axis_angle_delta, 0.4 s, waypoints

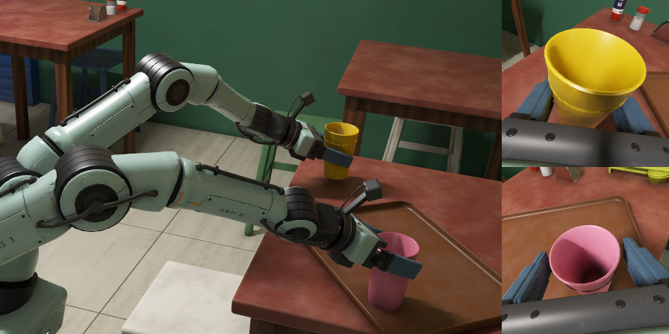R 548 286 103, 69 56 -47, 63 -78 0, 94. L 405 723 74, 85 38 -36, 40 -92 0, 70. Camera 518 -680 682, -20 88 -43, 96 26 8

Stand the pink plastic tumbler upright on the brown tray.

right position: -5.2 -4.2 3.7; rotation: -0.29 0.96 0.04 0.1
left position: 0.0 0.0 -1.8; rotation: 0.58 -0.81 -0.06 0.1; gripper: 4.7
